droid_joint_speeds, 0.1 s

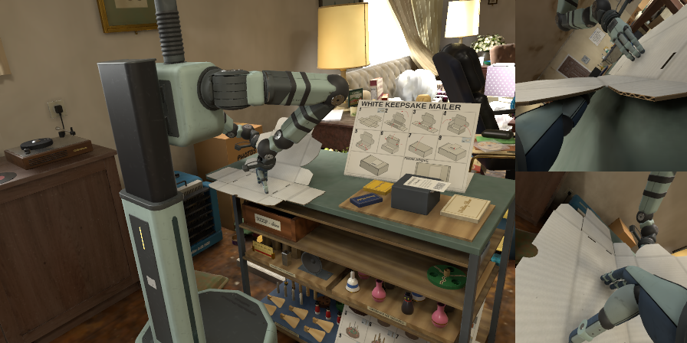R joints 87 35 35 130 -9 44 -99, 316 -66 732, 6 0 -100, 58 82 4, 81, tips 13 -13 102, 18 88 105, 5 89 104, -11 90 102. L joints 72 16 33 41 -46 -51 -83, 519 62 727, -4 -40 -92, 9 91 -40, 24, tips 45 -87 64, 23 -119 84, 3 -129 86, -15 -122 82. Torso joints 702. Base. Camera -658 -971 1283, 68 65 -35, 66 -74 -9

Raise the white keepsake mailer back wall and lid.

[-0.13, -0.22, 0.01, 0.08, -0.14, 0.69, -0.30, 0.08, -0.004, 0.015, 0.004, 0.000, 0.000, 0.000, 0.000, 0.000, 0.000, 0.000, 0.000, 0.000, 0.33, -0.13, -0.35, 0.46, -0.18, 0.01, -0.07, 0.71, -0.016, -0.009, 0.002, 0.000, 0.000, 0.000, 0.000, 0.000, 0.000, 0.000, 0.000, 0.000, -0.001, 0.000, 0.000, 0.00]
